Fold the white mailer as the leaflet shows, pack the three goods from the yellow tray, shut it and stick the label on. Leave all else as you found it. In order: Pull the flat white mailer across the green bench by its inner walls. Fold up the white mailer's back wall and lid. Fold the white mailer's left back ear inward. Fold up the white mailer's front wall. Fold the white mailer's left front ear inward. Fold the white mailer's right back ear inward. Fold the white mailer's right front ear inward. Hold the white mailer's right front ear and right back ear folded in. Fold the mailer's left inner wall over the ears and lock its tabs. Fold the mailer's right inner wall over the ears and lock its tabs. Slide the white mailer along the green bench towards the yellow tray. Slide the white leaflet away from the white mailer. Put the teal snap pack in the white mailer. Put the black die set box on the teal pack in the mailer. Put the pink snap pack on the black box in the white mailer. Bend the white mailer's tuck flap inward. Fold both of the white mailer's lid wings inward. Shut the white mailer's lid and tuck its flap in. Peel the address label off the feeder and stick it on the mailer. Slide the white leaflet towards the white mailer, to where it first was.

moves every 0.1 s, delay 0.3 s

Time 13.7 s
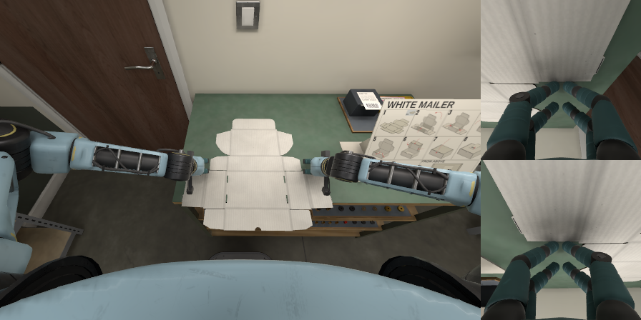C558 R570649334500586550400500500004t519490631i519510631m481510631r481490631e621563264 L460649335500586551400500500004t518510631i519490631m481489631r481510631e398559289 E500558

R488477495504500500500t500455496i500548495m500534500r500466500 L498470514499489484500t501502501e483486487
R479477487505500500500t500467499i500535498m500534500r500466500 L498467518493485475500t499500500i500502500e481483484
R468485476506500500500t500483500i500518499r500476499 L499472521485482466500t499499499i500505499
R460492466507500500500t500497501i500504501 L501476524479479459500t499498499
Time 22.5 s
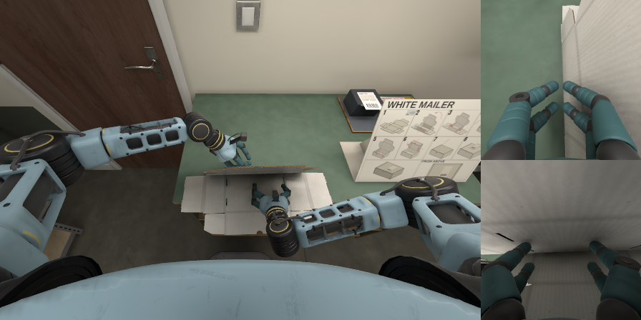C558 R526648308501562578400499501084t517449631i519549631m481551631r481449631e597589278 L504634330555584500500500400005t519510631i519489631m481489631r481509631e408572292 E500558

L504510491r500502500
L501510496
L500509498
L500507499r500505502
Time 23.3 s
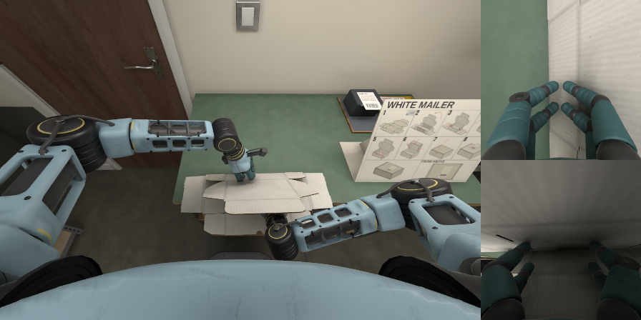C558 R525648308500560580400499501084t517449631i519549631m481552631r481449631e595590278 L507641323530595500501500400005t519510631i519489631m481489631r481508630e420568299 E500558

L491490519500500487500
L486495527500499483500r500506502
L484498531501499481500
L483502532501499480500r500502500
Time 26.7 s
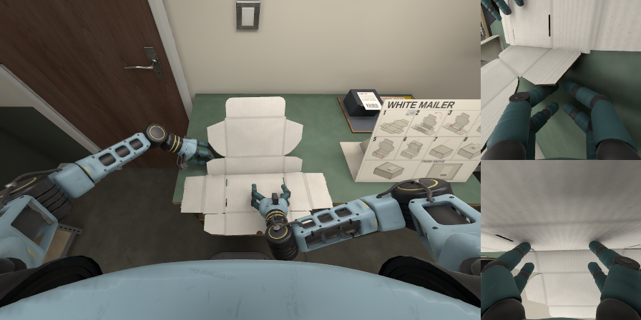C558 R525648308500560580400499501084t518448631i519549631m481552631r481449631e596590278 L471648344574567507433574495005t519510631i519489631m481489631r481511631e398585275 E500558

L512487467511510509500
L519485471513512512500
L525486474516515517500
L530488476519518522500
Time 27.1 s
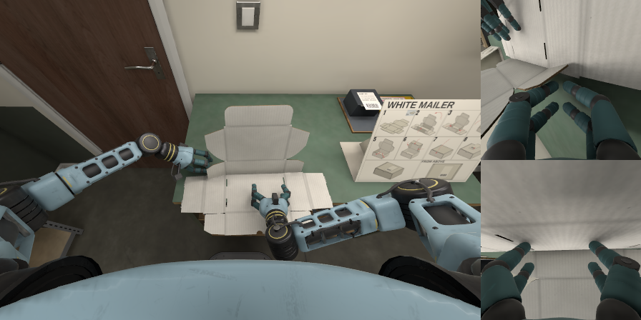C558 R525648308500560580400499501084t518448631i519549631m481552631r481449631e596590278 L469646333572569508430571505005t519510631i519489631m481489631r481511631e391582268 E500558

L532492478521519527500
L535495480521516529500
L537499486518510530500
L539501493513502530500e552515543
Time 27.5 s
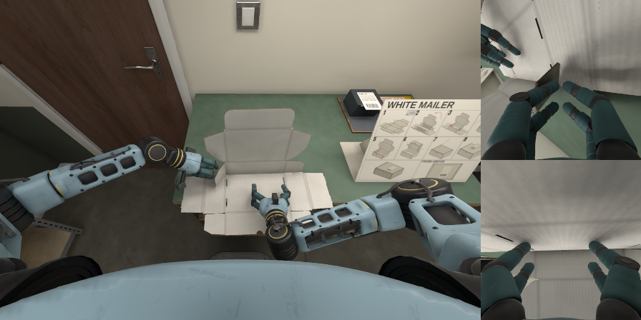C558 R525648308500560580400499501084t518448631i519549631m481552631r481449631e596590278 L475643325562578510423559524004t519510631i519490631m481489631r481511631e389579269 E500558

L538505501507491528500m500497501
L536509508502478523500
L529510509500475516500m500497501
L518506507500481509500m500497501
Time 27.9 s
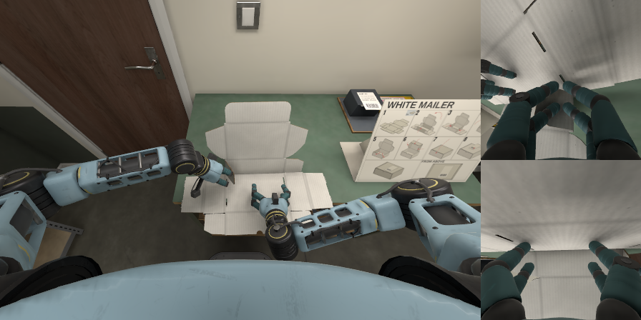C558 R525648308500560580400499501084t518448631i519549631m481552631r481449631e596590278 L487642319534592520414521547005t519510631i519489631m481491630r481511631e398582279 E500558

L505504500500495503500
L494504493501508498500
L486504488501516494500
L479502485501519491500
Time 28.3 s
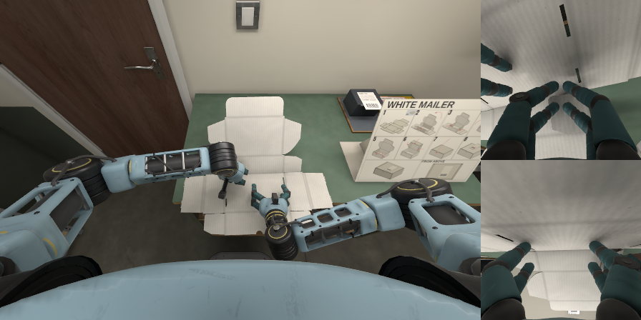C558 R525648308501560580400499501084t518449631i519549631m481552631r481449631e595590278 L496645322509596526404501527005t519510631i519489631m481490631r481511631e417587288 E500558

L471498484500517487500
L462494484498512482500
L453490486495506479500
L446487489492501477500m500501500
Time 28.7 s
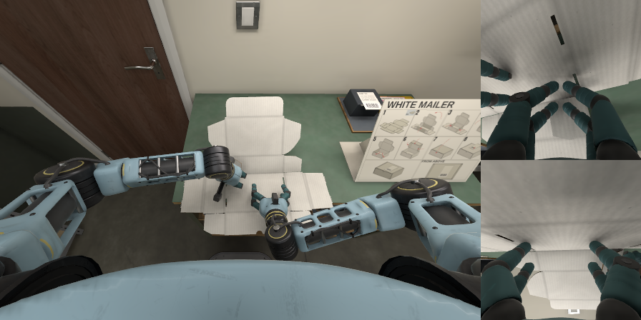C558 R525648308501560580400499501084t518449631i519549631m481552631r481449631e595590278 L493646319516595526408505538005t519510631i519489631m481488631r481511631e411586285 E500558

L452488494491499481500
L468491497494498487500
hold
hold
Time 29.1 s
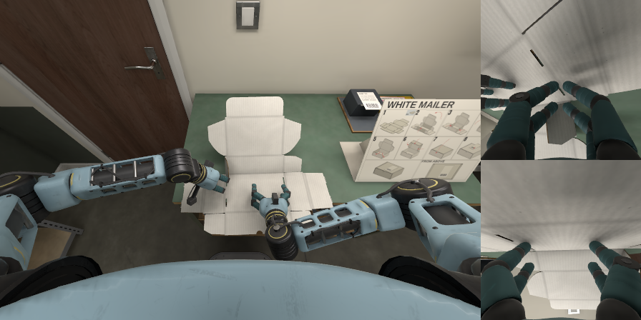C558 R525648308501560580400499501084t518448631i519549631m481552631r481449631e596590278 L480643314538590520415525547005t519510631i519489631m481488632r481511631e391579272 E500558

hold
L500500500
hold
R501504499
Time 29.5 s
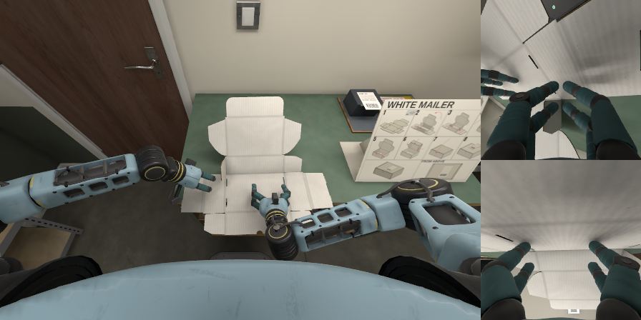C558 R525648308500560580400499501084t518448631i519549631m481552631r481449631e596590278 L473641313548587516418537544005t519510631i519489631m481489631r481511631e384573265 E500558

Re498496499 L500501499e502495502
Re496492499 Le503492502
Re494488498 Le504488502
Re493487498 Le505487502
Re493485497 Le505486502
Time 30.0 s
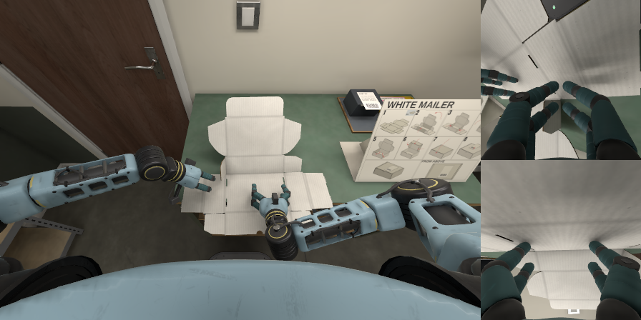C558 R525648308501560580400499501084t518448631i519549631m481552631r481449631e596590278 L472642314548586516418537544005t519510631i519489631m481489631r481511631e384573265 E500558

Re492485497 Le506485502
Re492484497 Le506485502
Re492485497 L500499500e506486501
Re493487497 Le505488501
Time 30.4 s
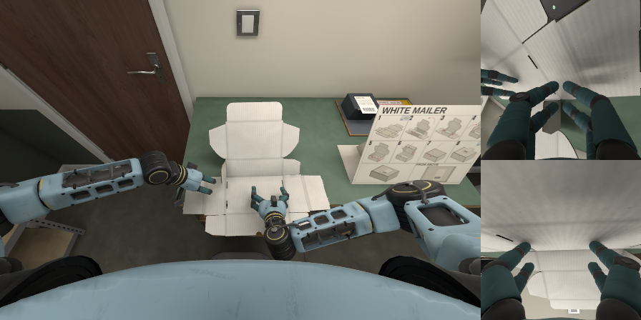C558 R525655308501560580400499501084t518448631i519549631m481552631r481449631e594592278 L472648314548586516418537544005t519510631i519489631m481489631r481511631e385575266 E500558

R500503499
Re496494498 Le502494501
hold
hold
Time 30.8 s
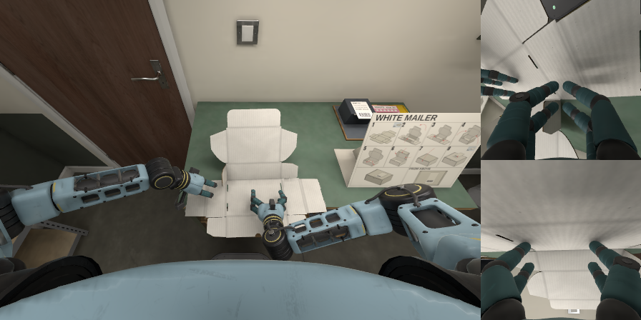C558 R525662308501560580400499501085t518448631i519549631m481552631r481449631e592595277 L472656314548586515418537544005t519510631i519489631m481489631r481511631e387579267 E500558

hold
hold
R500501497500499499500t501506500i500498500m500493500r500508500 L505504479503490508500
R500499496500498499500t501513500i500486500m500481499r500520499 L510507459506479515500
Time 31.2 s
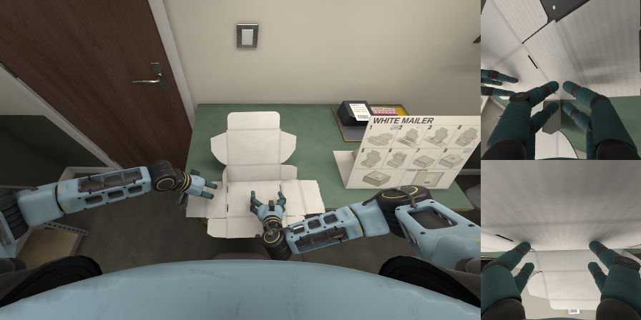C558 R525665308501560580400499501085t518448631i519549631m481552631r481449631e591596276 L472658314548586516418537544005t519510631i519489631m481489631r481511631e388580267 E500558

R500496494500496499500t501525499i500468497m500464495r500537495 L516508444511474520500
R500494493499496500500t500534495i500452489m500452487r500548486 L519504440515475520500
R500489498498497500500i500460488m500464489r500535489 L522501438518483517500
R501485504495498500500t500487501i500518501m500521502r500478503 L524500437518492515500
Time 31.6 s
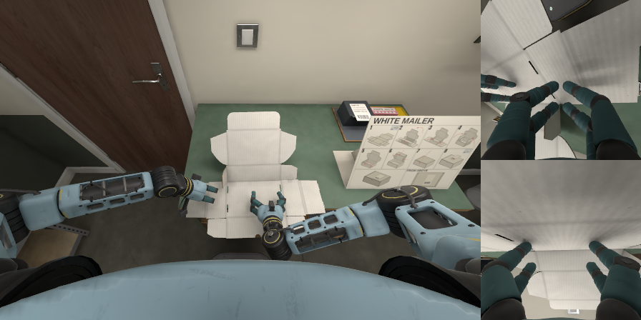C558 R525665307500560580400500501080t518452631i519548631m481546631r481455631e591596276 L473660308540589520413531538005t519510631i519489631m481489631r481511631e388582264 E500558

R502487509487499499500t500476504i500534506m500536507r500463508 L525500436518498514500
R502492509484500499500 L520500448514501511500
L513499467
Rm500506500
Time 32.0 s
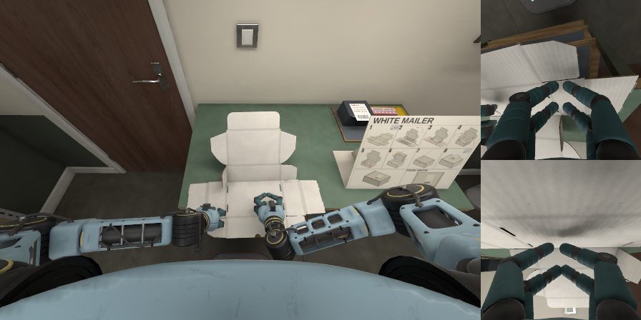C558 R525662307497562579400500497012t518480628i519508624m481509625r481491624e593594277 L478662289515590541403506522005t519510631i519489631m481489631r481511631e396596258 E500558

R499500500498500500500
R499500499i500501500r500499500
hold
hold
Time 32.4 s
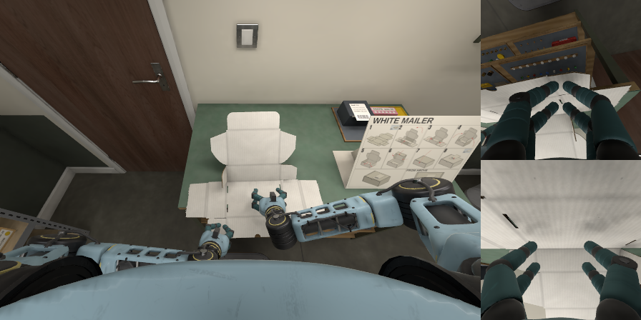C558 R526660309498572570400500497068t518458631i519542631m481542631r481458631e596590278 L483662277507585551403495523005t519510631i519489631m481489631r481511631e404604253 E500558

R501500501495500500500 L504500491502501502500
R502501504489500500500 L507502482505502503500
R504502508479500499500 L511511471510503501500
R505502510471500499500 L513522464515505496500
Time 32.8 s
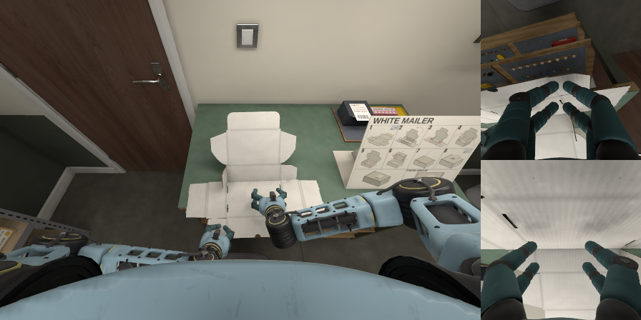C558 R526660309498573569400500497069t518458631i519543631m481542631r481457631e596589278 L483662276507585552403494523005t519510631i519489631m481489631r481511631e404604253 E500558

R505502511464500499500 L512538465520507486500
R504502511462500500500 L511549470522510477500e504505485
R502503511466500500500 L510552479523513473500e508506491
R501505511471500500500 L510546489522515474500
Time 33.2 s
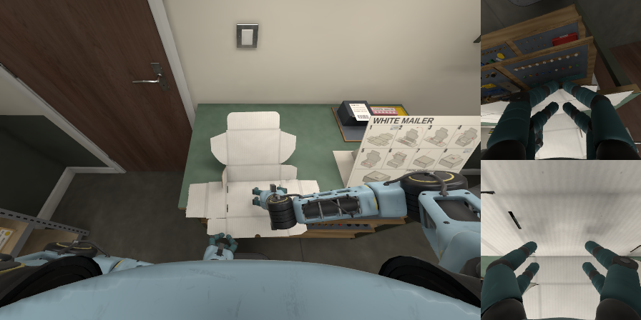C558 R527662311499586550400501497069t518457631i519543631m481542631r481457631e597586280 L487666268509579561404491525005t519510631i519489631m481489631r481511631e408608249 E500558

R500509509480500500500 L514530505522516482500
R501512506488500500500 L517514521523515490500
R500515504 L520502534524514495500
R500515502e494503502 L520495537523512498500
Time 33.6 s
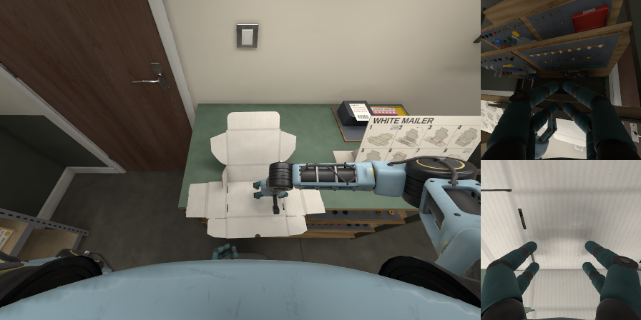C558 R528664314500599516400501497069t518457631i519543631m481542631r481457631e596580285 L491681263536554576407509537005t519510631i519489631m481489631r481511631e411610245 E500558

R500511501 L515485528517509499500
L508476515
L503470507
Ri500501501 L501467506
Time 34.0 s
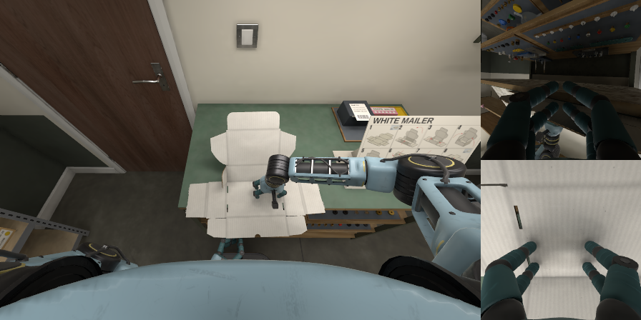C558 R528667316500600508400500497069t518457631i519542631m481542631r481457631e593581287 L498682273550530581415503552005t519510631i519489631m481489631r481511631e418613248 E500558

L501467510e482490512
Ri500502501 L501468515
L500472521
L499475526501502500500
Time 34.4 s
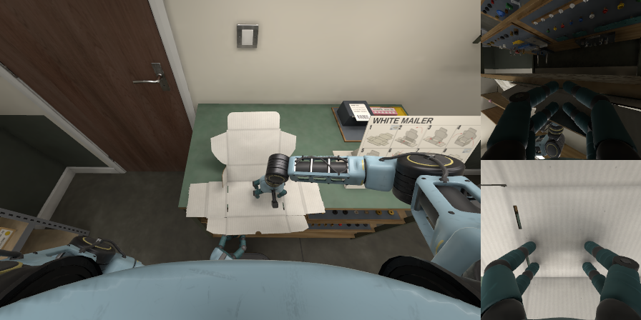C558 R528668316500600508400500497070t518456631i519542630m481542631r481457631e593581288 L499674276553526581416500555005t519510631i519489631m481489631r481511631e415611252 E500558

Ri500502501 L498481529499506502500r500501501
L497485531495511505500r500503502
L496489530487513512500r500505503
Rt500501501 L496490527479513518500e474463531
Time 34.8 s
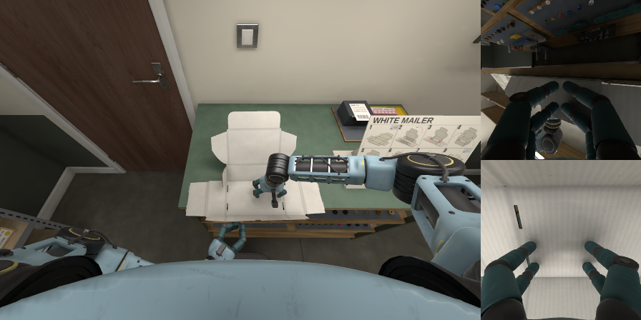C558 R528667316500600508400500497070t519457631i519542631m481542631r481457631e593581288 L499664283554527580417500556005t519510631i519489631m481489631r481507629e410607256 E500558

Ri500502502 L496491522475513523500r500508504e481460538
L497491519473513525500t500501500r500509504e492458546
L498492516472514527500r500509503
Ri500503501 L499493514474513527500t500503501r500509503
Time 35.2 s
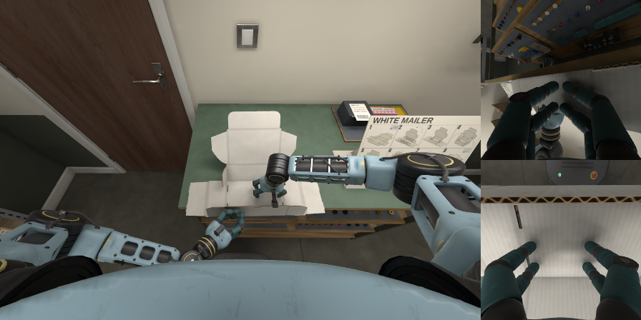C558 R528667317500600508400500497070t519457631i519543631m481542631r481457631e593581288 L498661291558546567425498566004t519509631i519489631m481489631r481506630e402598264 E500558

Rt500501500 L499498509481510520500r500509502
L499504505489506512500r500509502
R501508499 L499509501t500502500
Rt499501500 L499511500t500501500
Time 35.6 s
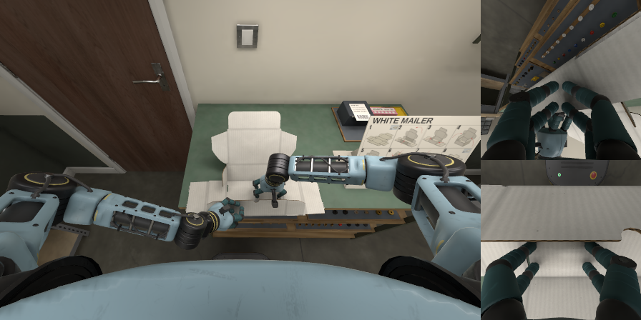C558 R528667316499600508400500497069t519457631i519543632m481542631r481457631e593581288 L497659296548577542436499576005t519510631i519489631m481489631r481509631e401585279 E500558

Ri500502500 L499509500
R501508499 L499505501t499500500r500505501
L499498501t500501500
L500492499500500499500r500504501
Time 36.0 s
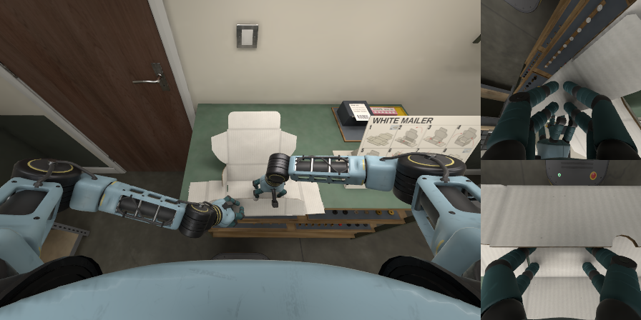C558 R528667317499600507400499497070t519457631i519543632m481542631r481457631e593580288 L496661296545582535439499579005t519510631i519489631m481489631r481513632e404581285 E500558

L500490489505500492500
L501493476511498485500
L502498462510487483500r500504502
Rt499500501 L502501453506474484500e497546450
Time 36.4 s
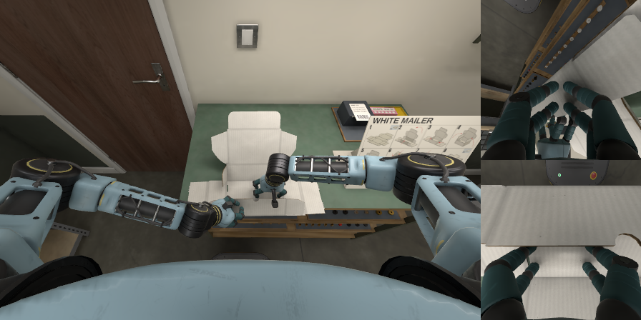C558 R528667316500600507400500497070t519457631i519543631m481542631r481457631e593581288 L496660296545582535439500579006t519511631i519489631m481489631r481512631e404581285 E500558

L501501451501463486500t500499500r500502501e511550450
L497502452498456488500r500499500e519548450
L483504460497454491500r500497499e517539451
L469507469496456494500r500496499
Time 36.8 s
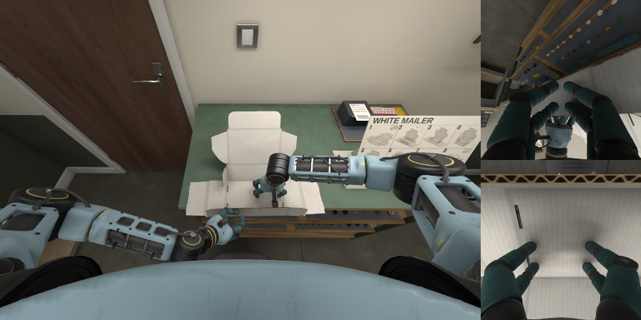C558 R528667316500600507400500497070t519457631i519543631m481542631r481457631e593580288 L497659284551570550427504569006t519511631i519489631m481489631r481514632e400590273 E500558

L461508482496461497500r500497499
L459509494496467499500r500498499
L462510506496474500500
L467510514496481501500
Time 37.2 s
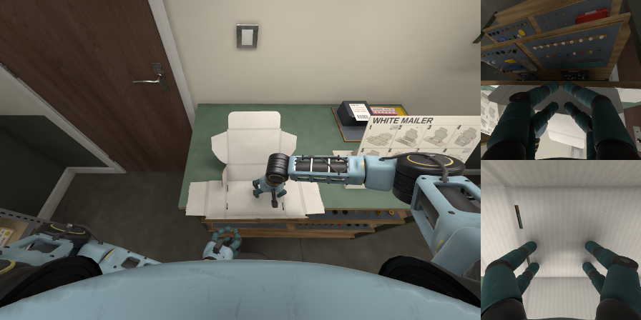C558 R528667317500600507400500497070t519457631i519543631m481542631r481457631e593581288 L491660273529568567405514527005t519510631i519489631m481489631r481512632e404603258 E500558

L477507513
hold
hold
L499501501500499500500
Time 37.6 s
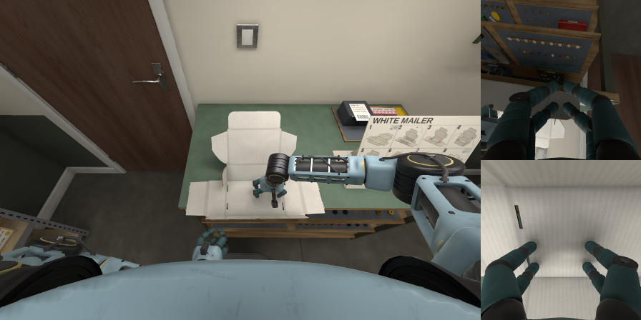C558 R528667317500600507400500497070t519457631i519543631m481542631r481457631e593581288 L479663275510571569401515499005t519510631i519489631m481489631r481511631e402603252 E500558

hold
hold
hold
Ri500503501
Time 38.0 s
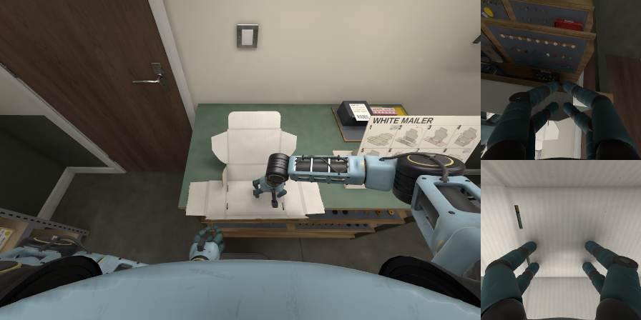C558 R528667316500600507400500497070t519457631i519543631m481542631r481457631e593581288 L476663276508572569401515496005t519510631i519489631m481489631r481511631e400602251 E500558

hold
L501500501
L501501502
hold
hold
L501500500
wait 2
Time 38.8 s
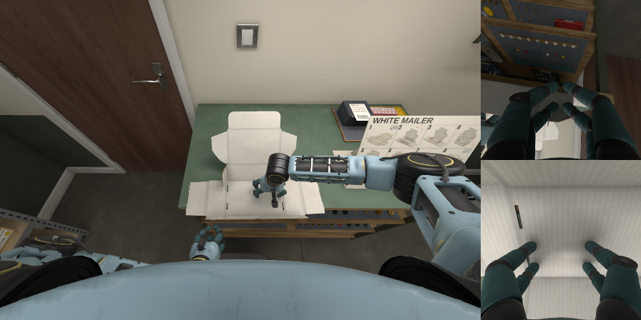C558 R528667316500600507400500497070t519457631i519543631m481542631r481457631e593581288 L477664276508572569401515496005t519510631i519489631m481489631r481511631e401602252 E500558

L495499513496501495500
L490499526491503489500
L487498538482503484500e464458520
L489495542473502481500e465451524
L496492542461496481500e475453532
L504488541453491482500e490460540
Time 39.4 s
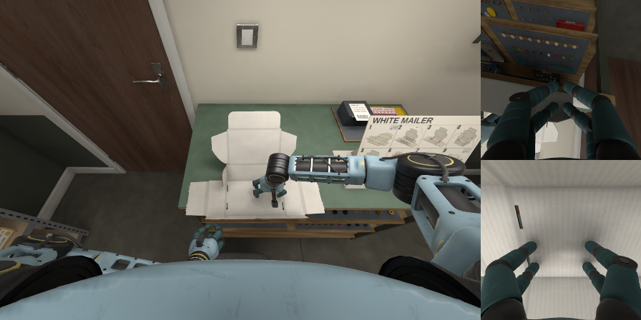C558 R528667317500600508400500497070t519457631i519543631m481542631r481457631e593581288 L475664279511574567402519496005t519510631i519489631m481489631r481511631e397600253 E500558

L515487540450486486500
L524488538453485490500
L532491534459485497500
Ri500504500 L537495528466487504500
